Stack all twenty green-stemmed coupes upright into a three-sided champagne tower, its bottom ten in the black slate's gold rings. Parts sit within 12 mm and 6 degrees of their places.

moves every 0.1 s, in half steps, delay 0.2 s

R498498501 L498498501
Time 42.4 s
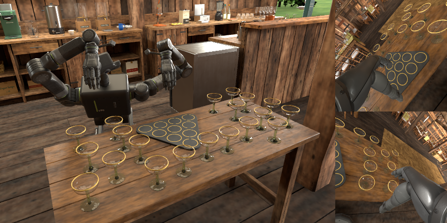C526 R411594532500600500516500401096t515488623i521606624m504606625r487607622l472604602e338580539 L493613574500600500483500599096t515512623i521394624m504394625r487393622l472396602e521612652

hold
Li501500500r500511501l500502501
Li502500500m501500500r500542494l502524507
Li502500500m502500500r502563467l506554496
Lr503551448l507561468
Ll505539455
Ll501511465
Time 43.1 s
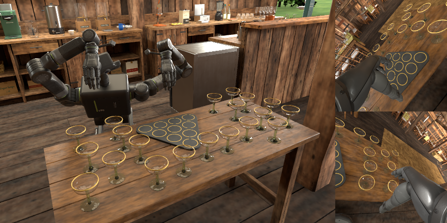C526 R411594532500600500516500401096t515488623i521606624m504606625r487607622l472604602e338580539 L493613574500600500483500599096t515512623i523395624m505394625r488437613l474423609e521612651

Ll500499484
Lr500499495l500499494
Ll501500497
Ri501500500r500489501l500498501
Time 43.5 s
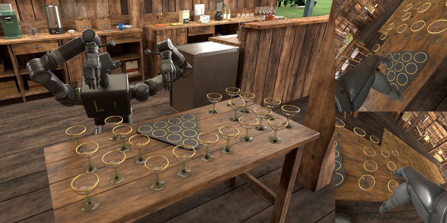C526 R411594532500600500516500401096t515488623i521606624m504606625r487607622l472604602e338580539 L493613574500600500483500599096t515512623i523394624m506394625r490461571l478461563e521612651

Ri502500500m501500500r500458494l502476507
Ri502500500m502500500r502437467l506446496
Rm502500500r503449447l507439468
Rr502477457l505461455
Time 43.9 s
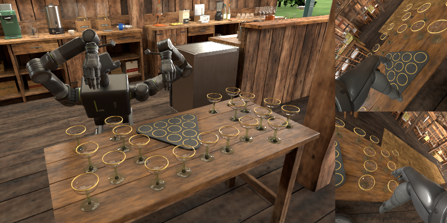C526 R411594532500600500516500401096t515488623i522605624m504606625r487590622l472598605e338580539 L493613574500600500483500599096t515512623i523394624m506394625r490460566l479461560e521612651

Rl501488465
Rr500500496l500500486
Rr500500498l501500496
R498500501r500500498l501500498 L498498501
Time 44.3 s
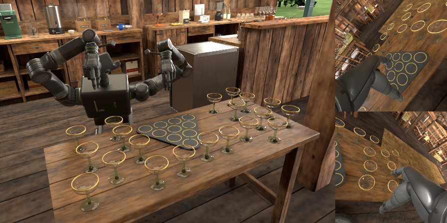C526 R411594532500600500516500401096t515488623i523606624m506606625r490540571l479538566e338580539 L493613574500600500483500599096t515512623i523394624m506394625r490460566l479461560e521612651

Rr500500498l501500498
Rr500500498e496494499 Le506496500
Rr500500498e494488500 L498500501e510494501
R498498501l500501499e492482500 Le512490501
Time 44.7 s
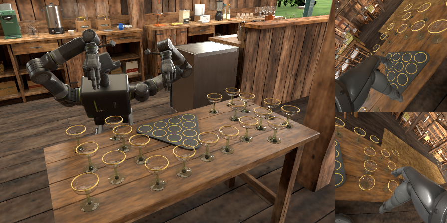C526 R411594532500600500517500401096t515488623i523606624m506606625r490540569l479538561e338580539 L493613574500600500483500599096t515512623i523394624m506394625r490460566l479461560e521612651

Re490484497 Le513492499
Rr500501499e489480501 Le515490500
Rl500500499e489478501 Le515490500
R498500501e489474503 L498498499e515488500
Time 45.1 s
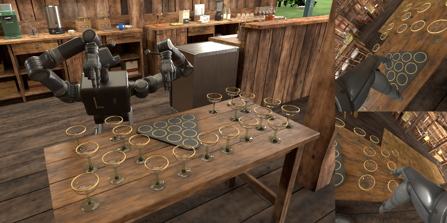C526 R411594532500600500517500401096t515488623i523606624m506606625r490540567l479539560e337577539 L493613574500600500483500599096t515512623i523394624m506394625r490460566l479461560e523610652

Re486470505 Le513484504
Re486468505 Le509478513
Re488468505 Le501468525
Re488468505 Le495458532
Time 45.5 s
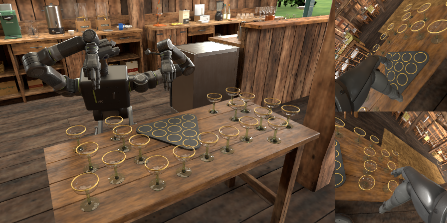C526 R411594532500600500516500401096t515488623i523606624m506606625r490540566l479539559e334571540 L493613574499600500483500599096t515512623i523394624m506394625r490460566l479461560e526607652

Re490468508 Le492452537
Re492468508 Le492450537
Re492470508 Le492450535
Re493470509 Le493450531
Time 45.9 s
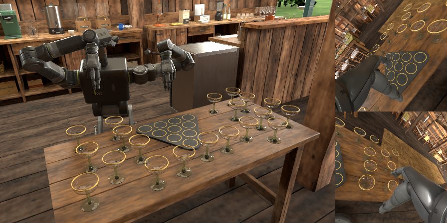C526 R411594532500600500517500401096t515488623i523606624m506606625r490540566l479539559e331565541 L493613574500600500483500599096t515512623i523394624m506394625r490460566l479461560e525600658

Re493470509 Le494450528
Re493470509 Le496452524
Re496470507 Le496452522
R498498501e496472507 Le497452518
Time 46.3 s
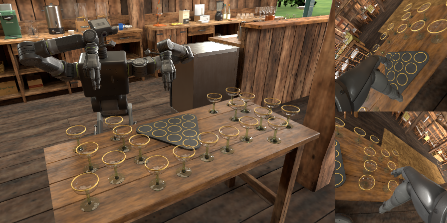C526 R411594532500600500517500401096t515488623i523606624m506606625r490540566l479539559e330559543 L493613574500600500483499599096t515512623i523394624m506394625r490460566l479461560e524590664

Re496470507 L498496501e500452516
R498498501e498470508 Le500452515
Re498470508 L498496501e501452513
R498498501e498472506 Le499458510
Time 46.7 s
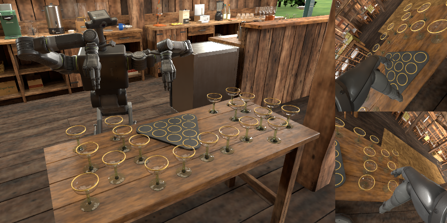C526 R411594532500600500517500401096t515488623i523606624m506606625r490540566l479539559e328551545 L493613574500600500483500599096t515512623i523394624m506394625r490460566l479461560e524578668

Re498478506 L498496501e500468506
R498498501e499484504 Le501476504
R498496501e501488502 Le501480504
Re499490502
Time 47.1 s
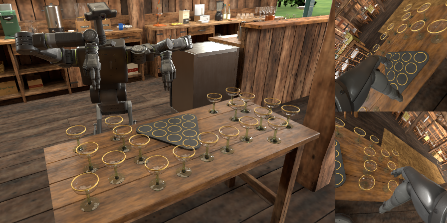C526 R411594532500600500517500401096t515488623i523606624m506606625r490540566l479539559e328548546 L493613574500600500483500599096t515512623i523394624m506394625r490460566l479461560e524572669

R498496501 L498496501
R498496499
hold
hold
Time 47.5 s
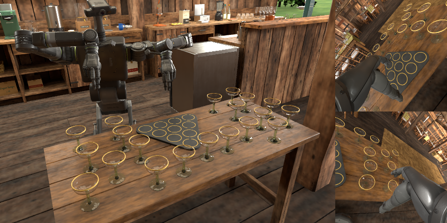C526 R411594533500600500517500401096t515488623i523606624m506606625r490540566l479539559e328546546 L493613574500600500483500599096t515512623i523394624m506394625r490460566l479461560e524569669

hold
hold
B501501503
B503503511
B507507523
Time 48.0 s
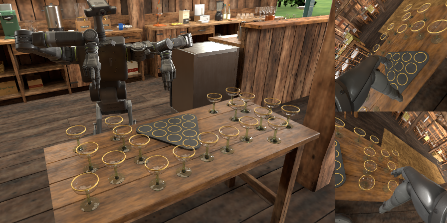C526 R411594532500600500517500401096t515488623i523606624m506606625r490540566l479539559e328546546 L493613574500600500483500599096t515512623i523394624m506394625r490460566l479461560e524569669

B511511536
B514515548
B517518559
B519520568
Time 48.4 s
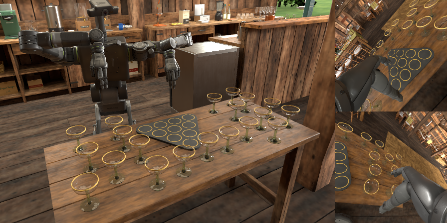C526 R422593532500600500524500403096t515488623i523606624m506606625r490540566l479539559e336546541 L501612580500600500476500597096t515512623i523394624m506394625r490460566l479461560e525569675

B521522574
B522524578
B523526582
B522525582
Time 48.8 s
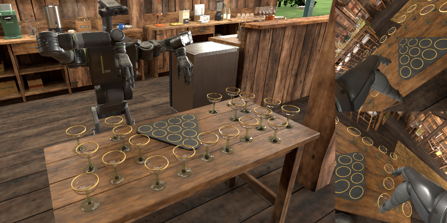C526 R453593533500600500542500409096t515488623i523606624m506606625r490540566l479539559e365546526 L520612596500600500458500591096t515512623i523394624m506394625r490460566l479461560e526569693

B522525580
B521523576
B520522570
B518519563
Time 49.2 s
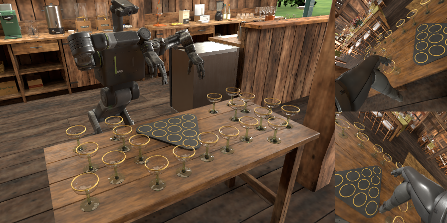C526 R488594544500600500562500422096t515488623i523606624m506606625r490540566l479539559e404546516 L539613620500600500438500578096t515512623i523394624m506394625r490460566l479461560e522569715

B515516552
B512512542
B508509530
B505505518
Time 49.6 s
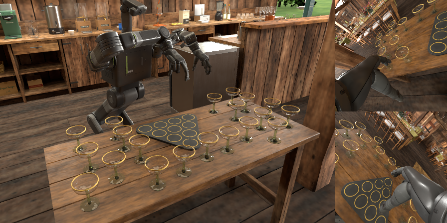C526 R512594556499600500574500433096t515488623i523606624m506606625r490540566l479539559e435546515 L549613640499600500425500567096t515512623i523394624m506394625r490460566l479461560e515569732

hold
hold
hold
hold
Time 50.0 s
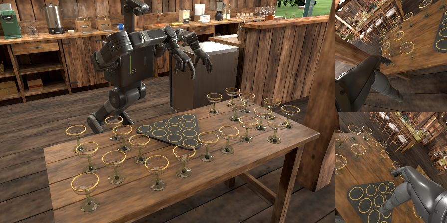C526 R517593560500600500577500437096t515488623i523606624m506606625r490540566l479539559e445546515 L551613645500600500423500563096t515512623i523394624m506394625r490460566l479461560e513569737

hold
R492502490500502500500 L510502492
R482504474500506500500 L521504483
R470510452500510500500 L538510467
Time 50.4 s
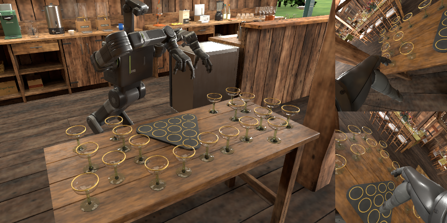C526 R517593560500600500577500436096t515488623i523606624m506606625r490540566l479539559e445546515 L551612645500600500423500563096t515512623i523394624m506394625r490460566l479461560e512569737

R461514437500512500500 L553514457
R450520420500514500500 L571522445
R443524407500514500500 L584524438
R438526402500514500500 L588528435
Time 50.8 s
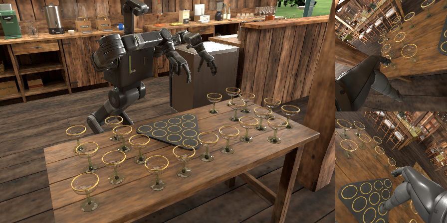C526 R511596550500600500573500431096t515488623i523606624m506606625r490540566l479539559e439548511 L560615639499600500423500563096t515512623i523394624m506394625r490460566l479461560e522573732

R436526399500514500500 L591526434
R434524401500514500500 L591528434
R436522401500514500500e402530479 L590526436
R434524401500514500500e402530485 L591526434e547538420
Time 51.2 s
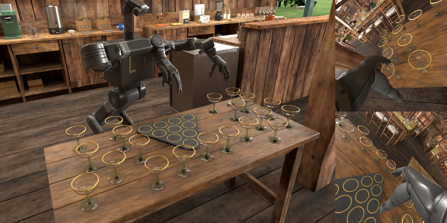C526 R500601530500600500566500425096t515488623i523606624m506606625r490540566l479539559e421554502 L578621626499600500423499564096t515512623i523394624m506394625r490460566l479461560e537583719

R436524401500514500500 L591524434e541532418
R434526401500514500500 L593526434e539528411
R436524401500514500500 L590526436e533526410
R436524401500514500500 L582522442e528516414
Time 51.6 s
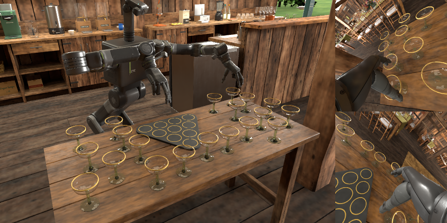C526 R486607508500600501557500418096t515488623i523606624m506606625r490540566l479539559e397563498 L599628611499600500423499564096t515512623i523394624m506394625r490460566l479461560e549593698

R435524403500514500500 L567520452e518514426
R434524401498514501500 L551518466e511510445
R435522403498514499500 L533518478
R436524401498514499500 L520514487
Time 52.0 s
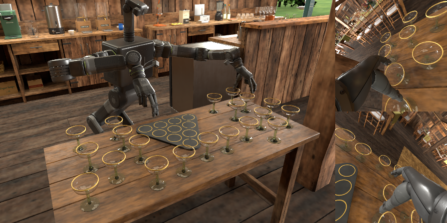C526 R475612490500600501550501413096t515488623i523606624m506606625r490540566l479539559e385568499 L612632602498600500423499564096t515512623i523394624m506394625r490460566l479461560e553596685

R435524403500514500500 L512508495
R437524404500514500500 L505502497
R438524402500514500500
R438522402498514499500
